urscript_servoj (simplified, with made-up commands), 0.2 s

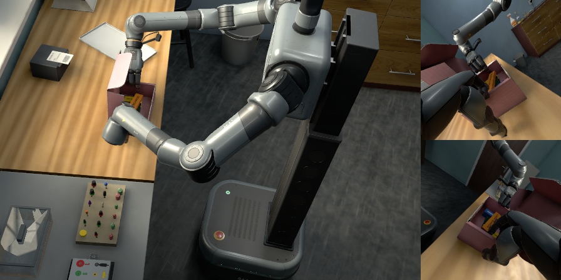R joints 43 32 -35 69 93 -79 -71, 581 -111 815, -8 13 -99, -10 98 14, 15, tips 17 25 124, 25 67 125, 6 45 82, -13 40 67. L joints 41 53 -56 89 119 -42 -72, 554 98 802, 8 -34 -94, -15 93 -34, 31, tips 17 6 124, 25 -42 65, 6 -41 61, -13 -37 60. Torso joints 657. Base. Camera 184 1248 2095, 4 -67 -74, -98 -18 11
right: servoj([0.7437, 0.5662, -0.6156, 1.2118, 1.6249, -1.3843, -1.2380])
right: rq_move(216)
right: set_thumb([0.017, 0.025, 0.124])
right: set_index([0.025, 0.067, 0.125])
right: set_middle([0.006, 0.045, 0.082])
right: set_ring([-0.013, 0.040, 0.067])
left: servoj([0.7096, 0.9314, -0.9799, 1.5501, 2.0848, -0.7319, -1.2498])
left: rq_move(174)
left: set_thumb([0.017, 0.006, 0.124])
left: set_index([0.025, -0.042, 0.065])
left: set_middle([0.006, -0.041, 0.061])
left: set_ring([-0.013, -0.037, 0.060])
set_torso([0.657])
set_base([0.000, 0.000, 0.0000])

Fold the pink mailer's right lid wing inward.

right: servoj([0.7294, 0.6294, -0.5809, 1.3763, 1.6392, -1.4254, -1.1341])
right: rq_move(214)
right: set_index([0.025, 0.068, 0.125])
right: set_middle([0.006, 0.046, 0.084])
left: servoj([0.7134, 0.8979, -0.9934, 1.4965, 2.0801, -0.7524, -1.2595])
left: rq_move(175)
left: set_thumb([0.017, 0.005, 0.124])
left: set_middle([0.006, -0.040, 0.064])
set_torso([0.656])
set_base([0.000, 0.000, 0.0005])
